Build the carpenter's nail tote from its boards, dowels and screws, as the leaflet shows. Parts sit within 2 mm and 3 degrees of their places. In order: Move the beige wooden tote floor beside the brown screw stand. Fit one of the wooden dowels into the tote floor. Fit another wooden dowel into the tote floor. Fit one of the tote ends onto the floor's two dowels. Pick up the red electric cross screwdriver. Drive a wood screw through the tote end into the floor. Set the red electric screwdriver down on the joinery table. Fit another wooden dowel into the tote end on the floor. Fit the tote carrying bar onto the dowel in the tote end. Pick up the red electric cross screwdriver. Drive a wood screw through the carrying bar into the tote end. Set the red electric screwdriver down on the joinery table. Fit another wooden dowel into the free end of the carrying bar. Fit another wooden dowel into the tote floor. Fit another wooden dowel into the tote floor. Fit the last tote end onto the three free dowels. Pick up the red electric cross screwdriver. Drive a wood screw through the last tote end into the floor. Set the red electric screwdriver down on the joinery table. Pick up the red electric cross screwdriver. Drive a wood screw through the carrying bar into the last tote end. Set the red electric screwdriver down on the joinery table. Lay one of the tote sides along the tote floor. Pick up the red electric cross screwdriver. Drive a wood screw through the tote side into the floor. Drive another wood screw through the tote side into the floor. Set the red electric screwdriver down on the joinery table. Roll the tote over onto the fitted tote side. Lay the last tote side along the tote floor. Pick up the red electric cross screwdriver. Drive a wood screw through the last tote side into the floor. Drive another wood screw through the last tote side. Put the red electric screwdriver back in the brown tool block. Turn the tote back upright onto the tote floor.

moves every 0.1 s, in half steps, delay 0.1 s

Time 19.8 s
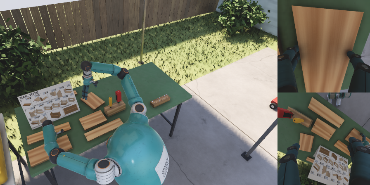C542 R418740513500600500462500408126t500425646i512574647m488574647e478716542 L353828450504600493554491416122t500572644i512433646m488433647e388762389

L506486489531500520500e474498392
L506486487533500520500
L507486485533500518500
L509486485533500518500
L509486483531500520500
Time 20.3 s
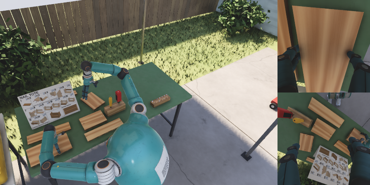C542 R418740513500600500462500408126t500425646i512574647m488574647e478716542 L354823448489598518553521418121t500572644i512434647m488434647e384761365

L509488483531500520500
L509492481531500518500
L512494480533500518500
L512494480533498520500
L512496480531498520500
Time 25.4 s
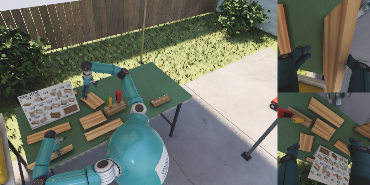C542 R418739513500600500462500408126t500425646i512574647m488574647e478716542 L365807430492599512554515417074t500550646i512459647m488459647e385752350

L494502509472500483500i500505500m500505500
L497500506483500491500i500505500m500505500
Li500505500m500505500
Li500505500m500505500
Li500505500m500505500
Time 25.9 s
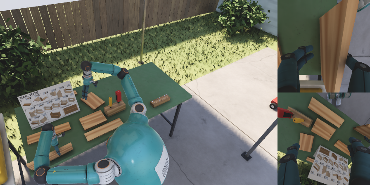C542 R418739513500600500462500408126t500425646i512574647m488574647e478716542 L365808431501600499554499416067t500551646i512466647m488466647e384751359

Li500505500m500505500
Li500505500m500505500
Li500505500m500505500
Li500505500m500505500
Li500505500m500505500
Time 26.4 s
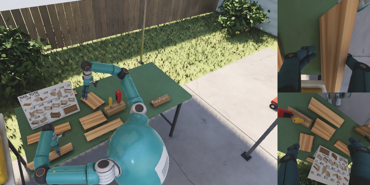C542 R418740513500600500462500408126t500425646i512574647m488574647e478716542 L365808431500600499554499416060t500551646i512473647m488473647e384751359

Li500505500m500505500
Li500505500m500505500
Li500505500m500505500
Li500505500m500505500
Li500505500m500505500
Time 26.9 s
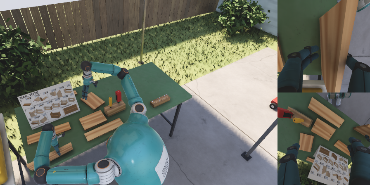C542 R418740513500600500462500408126t500425646i512574647m488574647e478716542 L365808431500600499554499416053t500551646i512480647m488480647e384751359

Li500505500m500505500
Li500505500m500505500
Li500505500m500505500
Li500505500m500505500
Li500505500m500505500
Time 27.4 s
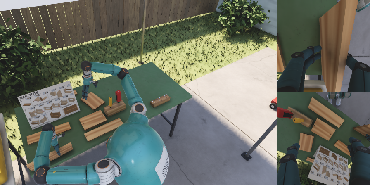C542 R418740513500600500462500408126t500425646i512574647m488574647e478716542 L365808431500600499554499416046t500551646i512487647m488487647e384751359

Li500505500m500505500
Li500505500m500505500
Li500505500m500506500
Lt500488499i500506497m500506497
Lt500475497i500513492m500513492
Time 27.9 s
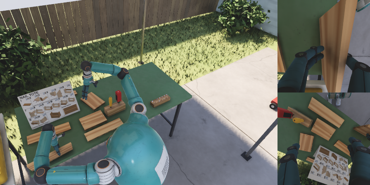C542 R418740513500600500462500408126t500425646i512574647m488574647e478716542 L365808431500600499554499416037t500549646i512495646m488495646e384751359

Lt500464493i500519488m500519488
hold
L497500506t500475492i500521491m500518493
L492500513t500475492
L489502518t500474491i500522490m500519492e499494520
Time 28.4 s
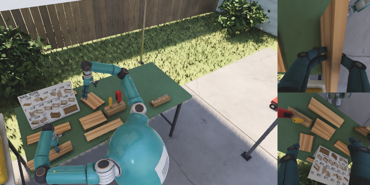C542 R418739513500600500462500408126t500425646i512574647m488574647e478716542 L364807432500600500554500416012t500532644i512502644m488504643e383751361

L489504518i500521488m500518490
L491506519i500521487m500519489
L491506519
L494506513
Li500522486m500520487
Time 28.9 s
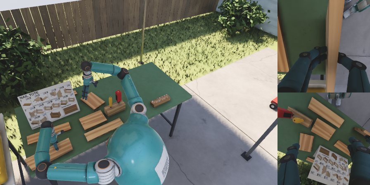C542 R418740513500600500462500408126t500425646i512574647m488574647e478716542 L361807436500600499554499416012t500532644i512502645m488504645e383750366

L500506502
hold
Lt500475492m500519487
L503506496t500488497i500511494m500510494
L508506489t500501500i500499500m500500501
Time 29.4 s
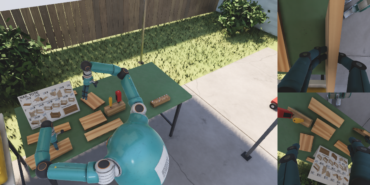C542 R418740513500600500462500408126t500425646i512574647m488574647e478716542 L361807437500600499554499416012t500533644i512503645m488504645e383751366

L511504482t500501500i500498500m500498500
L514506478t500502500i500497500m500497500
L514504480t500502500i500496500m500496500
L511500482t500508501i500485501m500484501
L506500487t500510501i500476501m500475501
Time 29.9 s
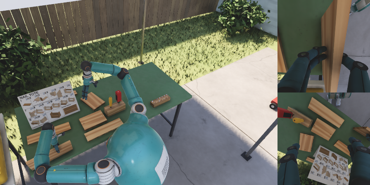C542 R418740513500600500462500408126t500425646i512574647m488574647e478716542 L364808432500600499554499416023t500537644i512497645m488498645e383751360

Lt500508501i500476501m500475501
Lt500505501
L500500500
Lm500496500
hold
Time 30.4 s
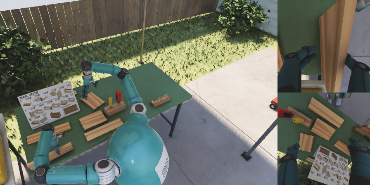C542 R418740513500600500462500408126t500425646i512574647m488574647e478716542 L365808431500600499554499416057t500547646i512473646m488473646e383751359

Li500499500
Lt500496499i500504500m500504500
hold
Lt500496499i500504500m500504500
Lt500495500i500504500m500504500
Lt500495500i500504500m500504500
Lt500495500i500504500m500504500
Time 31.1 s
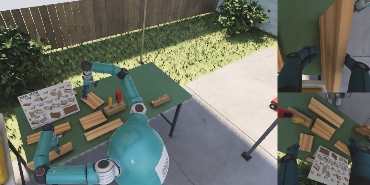C542 R418740513500600500462500408126t500425646i512574647m488574647e478716542 L365808431500600499554499416045t500541645i512478646m488478646e383751359

Lt500495500i500504500m500504500
Lt500495500i500504500m500504500
Lt500495500i500504500m500504500
Lt500495500i500504500m500504500
Lt500495500i500504500m500504500
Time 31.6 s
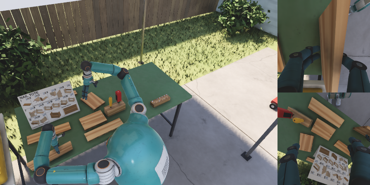C542 R418740513500600500462500408126t500425646i512574647m488574647e478716542 L365808431500600499554499416033t500534645i512484646m488484646e383751359

Lt500495500i500504500m500504500
Lt500495500i500504500m500504500
Lt500495500i500504500m500504500
Lt500496500i500504500m500504500
Lt500496500i500505500m500504500
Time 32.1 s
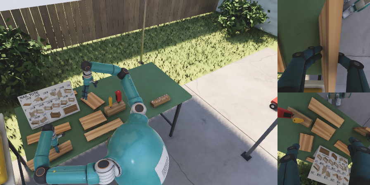C542 R418740513500600500462500408126t500425646i512574647m488574647e478716542 L365808431500600499554499416021t500527645i512489646m488489646e383751359

Lt500496500i500505500m500504500
Lt500499500i500505500m500504500
Lt500499500i500501500
Lt500486496i500510495m500508496
Lt500474489i500518490m500516491
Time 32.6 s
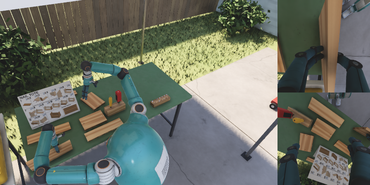C542 R418740513500600500462500408126t500425646i512574647m488574647e478716542 L365808431500600499554499416015t500526646i512492647m488494646e383751359

Lt500468485i500523487m500521488
hold
Li500524487m500521488
hold
hold
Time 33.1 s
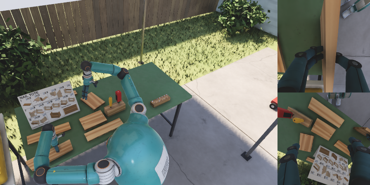C542 R418740513500600500462500408126t500425646i512574647m488574647e478716542 L365808431500600499554499416012t500523644i512493646m488495646e383751359

L495500503500496500500
L493500507500492500500
L490498509500492500500
L491498507500492500500
L493500505500494500500
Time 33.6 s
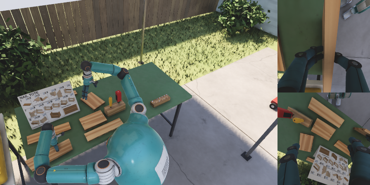C542 R418740513500600500462500408126t500425646i512574647m488574647e478716542 L363808432501600499559499419012t500522644i512493647m488494646e383751361

L498498502
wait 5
Lt500472487i500525485m500523487
hold
hold
Lt500485495i500513494m500512495
Lt500499500i500500501m500501500
Lt500501500i500499500m500499500
